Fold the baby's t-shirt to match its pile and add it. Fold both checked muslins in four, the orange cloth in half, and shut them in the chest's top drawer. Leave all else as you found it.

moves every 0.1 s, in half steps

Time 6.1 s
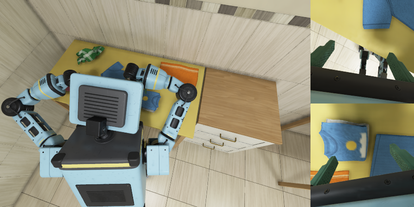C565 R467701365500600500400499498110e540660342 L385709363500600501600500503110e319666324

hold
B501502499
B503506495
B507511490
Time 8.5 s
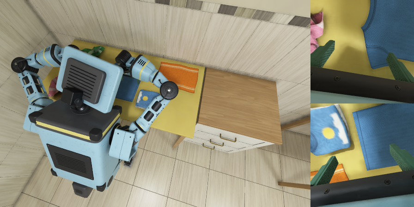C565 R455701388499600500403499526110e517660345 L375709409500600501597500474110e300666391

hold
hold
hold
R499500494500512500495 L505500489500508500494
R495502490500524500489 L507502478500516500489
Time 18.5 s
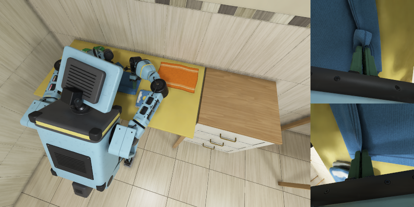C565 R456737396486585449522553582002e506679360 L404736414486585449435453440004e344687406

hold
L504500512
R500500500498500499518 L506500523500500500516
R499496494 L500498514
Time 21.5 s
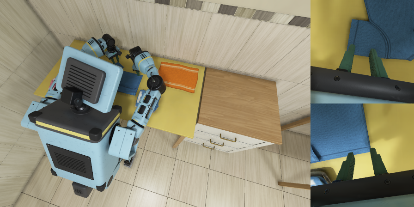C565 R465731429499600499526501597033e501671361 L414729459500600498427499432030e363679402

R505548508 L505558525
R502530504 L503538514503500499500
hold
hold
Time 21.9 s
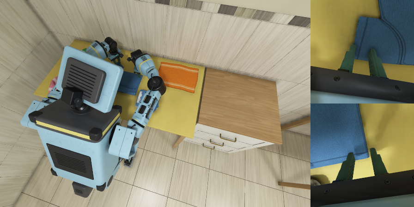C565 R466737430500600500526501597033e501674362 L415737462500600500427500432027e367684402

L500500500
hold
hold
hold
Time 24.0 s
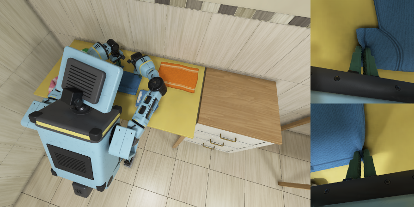C565 R466741428500600500526500597005e503675361 L418739460500600500427500432004e368685401

R500506493 L496508495
R499506494
L497506498
hold
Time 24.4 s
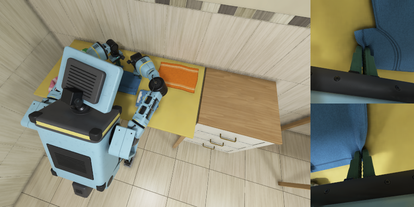C565 R466741427500600500526500597005e503675360 L418740459500600500427501432004e366684402

hold
hold
R501496498504500498500 L499488497504490500500
R499488497509500497500 L499468494508480498500
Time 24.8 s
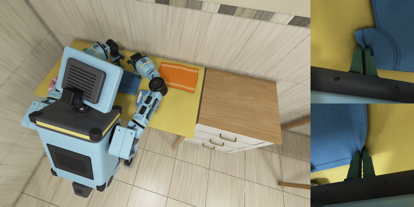C565 R466741427500600501526499597005e504674360 L418739459500600502429501430004e364683403

R497482493511500498495 L498456489512478496500
R498480492511500498500 L495458482512478496500
R498482492512500496500 L494462477510478495500
R496486488512500496500 L493464474510478495500
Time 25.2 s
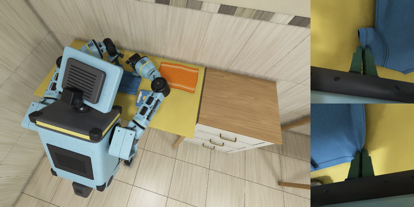C565 R465737425503599510526489596003e507671357 L417730455503599511442510419004e353676404

R495486485512500496500 L490468467509478494500e449466498
R496486483511500498500 L489472462509478494500e454464497
R495486482511500498500 L490474460510478492500
R496488481511500498500 L489478457510476492500
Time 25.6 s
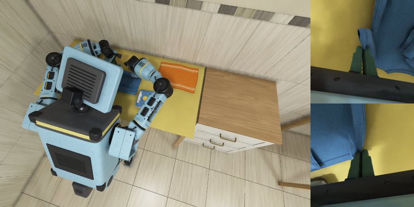C565 R464734421505598519526480595003e511667353 L415723448505598520457520412004e342668403

R494492480512500496500 L487484454510478492500
R494494480512500496500 L488488452510478492500
R493496478511500498500 L488492452508478491500
R494496480511500498500e510484485 L487498454508478491500e468480491
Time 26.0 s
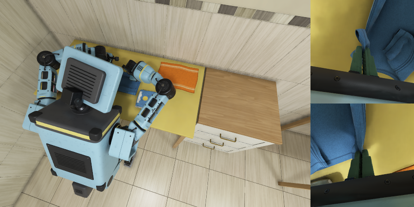C565 R463732417508596528525471592003e514664350 L412721437508596528474529408004e334665402

R494498480512500496500 L487504454509478489500e470482490
R494500480512500496500 L489508455509478489500e476492494
R496504481511500498500 L488514459509478489500e477494495
R496504483511500498500 L490518460508480488500
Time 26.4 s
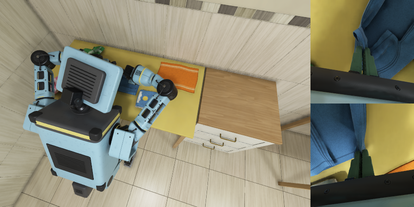C565 R462732412510593536524462589003e516662347 L410722427510592537493538408004e328662400

R495508485512500496500 L491522466508480488500
R496508488512500496500 L492526471508480488500
R498510489512500496500 L495530475508478488500
R498512492511500498500 L494534480508478488500
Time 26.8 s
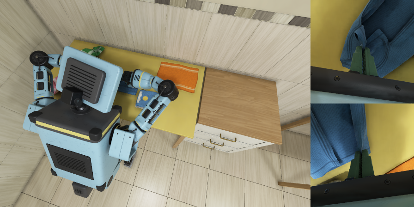C565 R461734409512589545523454586003e517662346 L408728421512589545511543411004e326663400

R499514494511500498500 L497536486509480487500
R498514496511500498500 L498534492507482485500
R499508497508500498500 L499522494504490491500
R500502500
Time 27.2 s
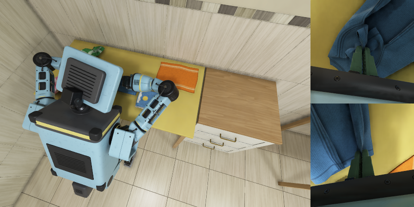C565 R461736408514585551523447582003e517663347 L408735418514585551526546415004e326668402

hold
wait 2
R500500500
L498500496e504494498
L494500487e502490497
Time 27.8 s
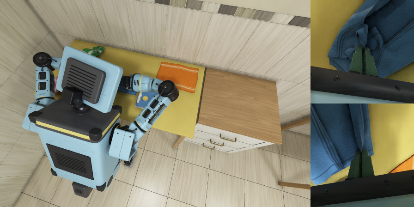C565 R461736408514585551523447582003e517663347 L407735418514585551526546415004e326667401

L493500478502498501500
L492500476
L496500481500500500500
hold
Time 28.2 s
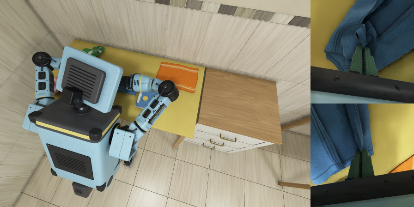C565 R461736408514585551523447582003e517663347 L406735413514585551526547416004e327666401

hold
hold
hold
R501496506500500500517 L498496506500500500516
R502492511500500500521 L495494511500500500520
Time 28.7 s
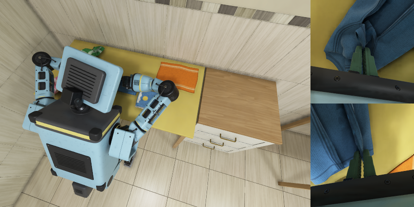C565 R461736409514585551523447582014e517663347 L406734414514585551526547415011e326666401

R501490506 L493492503
R499492494 L495492490
R494484480e501482491 L493484474
R491476470498500499505e500476488 L487476465499502502505
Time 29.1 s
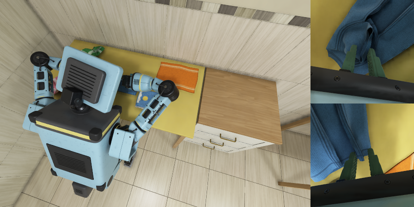C565 R460734408514585551523447582024e517661346 L405732412514585551526547415024e325665400

R486472474492500502500e495478492 L481472478492506505500
R480472483482500505500 L474474495485512509500
R476470489478500505500 L472472506481516511500
R474470488478500505505 L472472506480516513505
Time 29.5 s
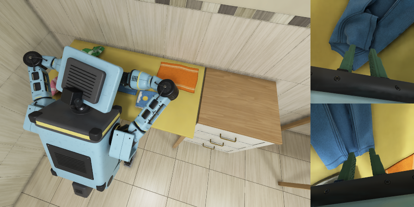C565 R457727403512590542524457587029e515657345 L399726409513590542516540410029e318661397

R475468486480500506500 L473472504481514511500
R477468488478500507503 L473472504481516511503
R475468486478500507500 L472472506481516511500
R475468486480500506503 L472472506481514511503
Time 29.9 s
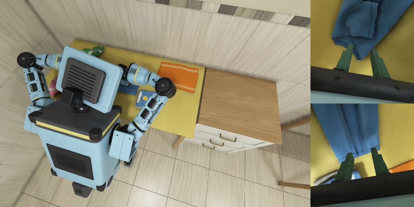C565 R451720400507596527525473593037e512654346 L393720410509596526502526404037e312660395

R475468486480500506500 L472470503481516511500
R477470488480500506500 L473472504482514510500
R485482493486500503500 L483482504488508507500
hold
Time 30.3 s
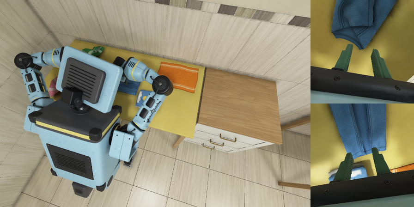C565 R447714398503599513526486596040e509653348 L388714411504599513492514401040e309660394

hold
L500500500500500500500
hold
B500499500
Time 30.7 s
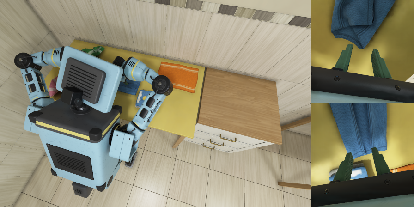C565 R447714398503599513526486596040e509653348 L388714411504599513491514401040e309660394

B500495500
R501500498 B501487501
B501479501
B501475501
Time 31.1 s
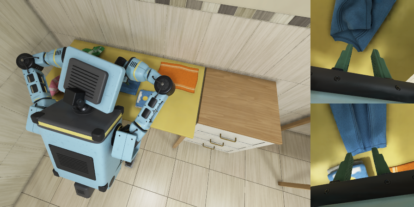C565 R451714397504599513526486596040e514653347 L392714410504599513492513401040e314660393

B502477501
B502483501
B501492500
hold
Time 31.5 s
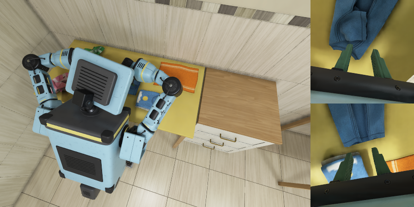C565 R459714395503599513526486596040e521653346 L401714408504599513492514401040e322660391

hold
hold
hold
hold
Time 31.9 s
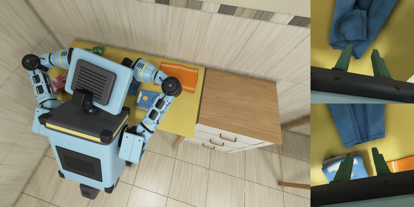C565 R458714395503599513525486596040e521653346 L400714408504599513492514401040e321660391

hold
hold
R498500496499488497500 L514500511497512501500
R497500493500478496500 L528500523496526502500
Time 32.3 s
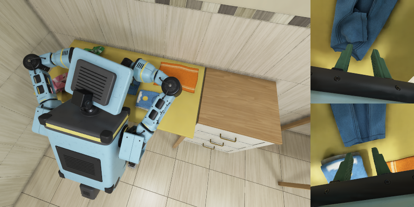C565 R458714395504599513519486597040e521653346 L402714410504599512485512402040e323660392

R497502493500474496500 L533502526496530502500
R498502492500472496497 L534502525494530501497
R497502491500472496500 L535502523494530501497
R497502493500474496500 L535502523496530502500
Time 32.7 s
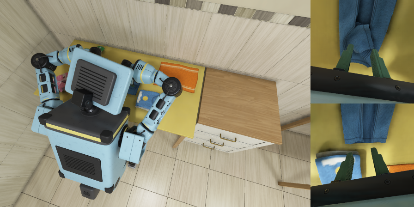C565 R458714393504599515499485599037e522654346 L410714415505600507463508408037e331662395

R497502493500474496500 L535502520496530502500
R497502493502472494500 L536502518496530502500e541502510
R497504493502474494500 L537502517494530501500e544502509
R499504494499474494500 L536502514494530501500e544506509
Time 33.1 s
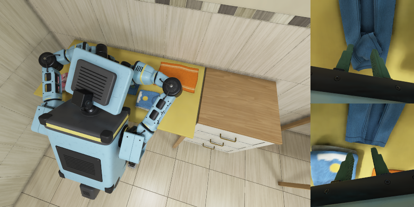C565 R457715391505598517478485596037e522655346 L417715420504600502442504419037e340664398

R499504494499474494500 L535504513496530502500e542508508
R497504493500474496500 L536504511496530502500e543508507
R497504493500472496500 L535504508496530502500
R499506494500472496497e504500498 L537504505494530501497
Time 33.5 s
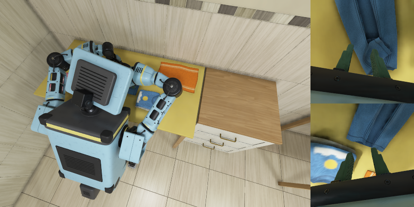C565 R457716390505598518458486589037e522655347 L425715422502600498425500434037e350665400

R500506496500474496500 L536504504494528501500
R499506497500474496500 L535504501496528502500
R498506496500474496500 L535506497496530502500
R498506496500474496500 L535506494496530502500
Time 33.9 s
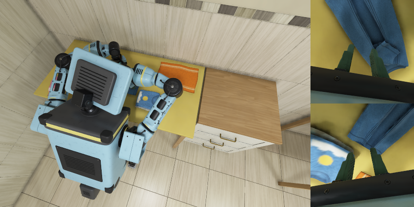C565 R456717389505598520440487579034e523656346 L433717421499600493412496453034e360668400

R498506496502474494500 L536504492496530500500
R499506497500472493500 L541504488497530498500
R500508496500474493500 L546508487498530496500e545502493
R500510496500474493500 L549510487498530496500
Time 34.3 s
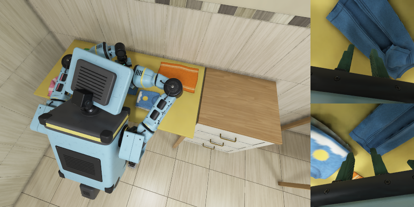C565 R456719388506597521425490565034e523657347 L443718419498600491403496475034e369669399

R502510497500474493500 L552510486497530498500
R501512498500474493500 L553512484497530498500
R502514497502474494500e504502498 L553516484497530498500
R502516497502474494500e504502498 L550518485495530497500
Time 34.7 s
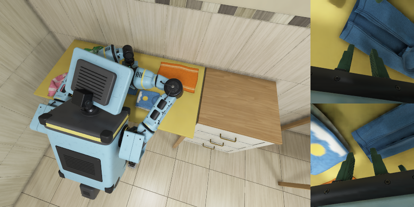C565 R457722388507597523413494548034e524658347 L454721416497599489400497498034e382672397

R501516498500474493500 L545520486496530495500
R501520498500474493497 L540522490498530496497
R500524500500474493500 L532526492497530498497
R501530498499476494500 L522532493497528498500
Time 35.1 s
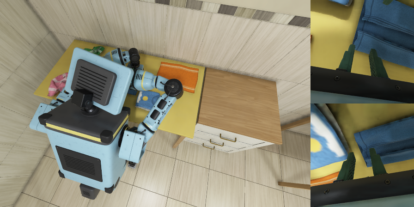C565 R457727388507597525405499530031e524660348 L462726414496599487402499521031e392677393

R500546500499484497500 L513550494499518497500
R500558500 L508560498e502526501
R500540500 L503542499
L500512500500500500500
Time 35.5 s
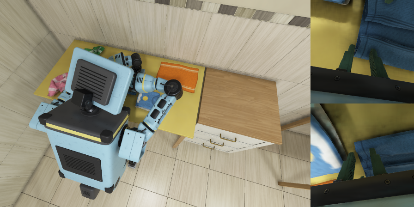C565 R457736388507597525403500526031e524666350 L463736413496599487403500526031e393682393

hold
hold
R499508497503500509500 L503508502502500508500
R499518497505498518500 L505512503503500514500
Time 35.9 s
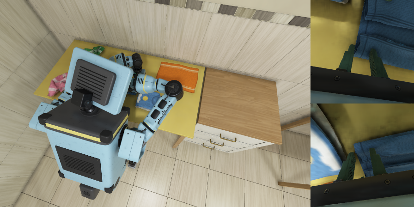C565 R457737387502596526403495525031e526667349 L464737414492599487404496526031e395682392

R502520497505498518500 L506508499
R500516496505498515500 L502502501501500503500
hold
hold
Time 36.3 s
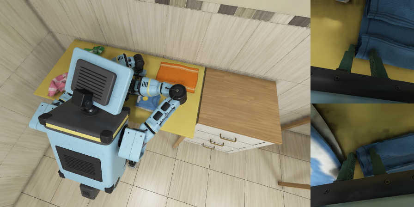C565 R457739387494596529404486524031e531671346 L464737414490599488404493526031e399683389

hold
R499502502
R496502502 L494500501 B500498500
R491502503 L489500502 B500495500
R485500505e485494512 L485500505 B500492500
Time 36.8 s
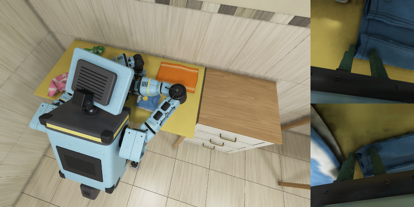C565 R456740387494596529404486524031e531671346 L464737414490599488404493526031e398683390

R482500505e481492514 L482500505 B500490500
R478500507 L478500507 B500488501
R474500507 L476500508 B500486501
R475500505 L474500507 B500486501
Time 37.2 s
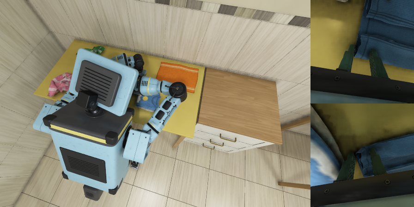C565 R456740387494596529404487524031e532670349 L464737414490599488404493526031e398683392

R480500506 L478500505 B500488500
R480500506 L481500504500502500500 B500490500
R482500505 L485500505 B500492500
R491500503 L491500503 B500495500
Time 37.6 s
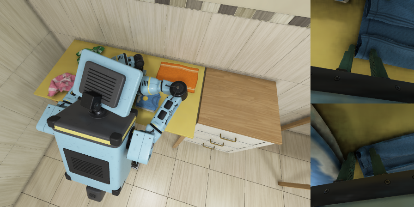C565 R457740387494596529404486524031e532670351 L464737414490599488404493527031e397682393

R497500501
L497500501
hold
R500500500
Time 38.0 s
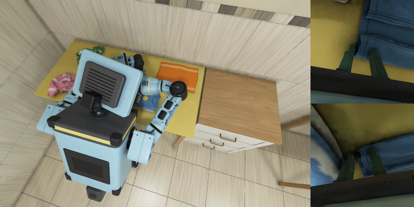C565 R457740387494596529404486524031e533670351 L464737414490599488404493527031e397682393

hold
hold
hold
R500502500 L503508502503500507500
R503504499 L506514502505500515500
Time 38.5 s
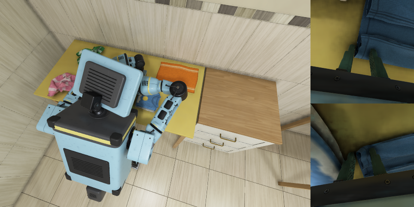C565 R457740387494596529404486524031e533671351 L464738414486598489404490527031e399683392

R503504499 L506514499
R502504501 L503512499
hold
L499508502
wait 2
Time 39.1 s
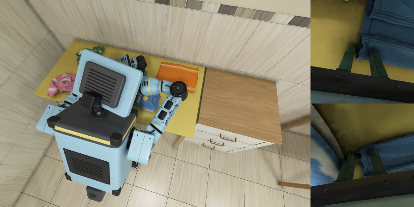C565 R457740387494596529404487524031e533671351 L465739414484598490404487527031e402683391

R497504501500500500496 L496508502501500503496
R496504502500500500491 L493508503501500503491
R493504503 L491508503
R493502503499500502495 L491508503500500500494
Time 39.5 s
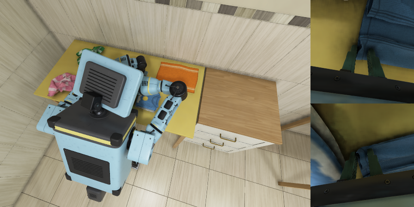C565 R456740387494596529404487524017e532671351 L465740414484598490405487527017e402683391

R491502503 L488508504
R492502505500500500495 L488506504501500503496
R493502503 L488506504
R494502501500500500494 L491506503499500502493
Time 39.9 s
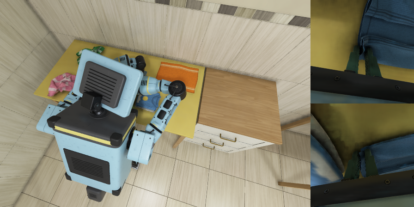C565 R455740387494596528404487524006e531671352 L463740414483598490405486527007e400683392

R494502501502500501494 L492506505499500502493
R496502502500500500495 L494506501500500500500
hold
hold
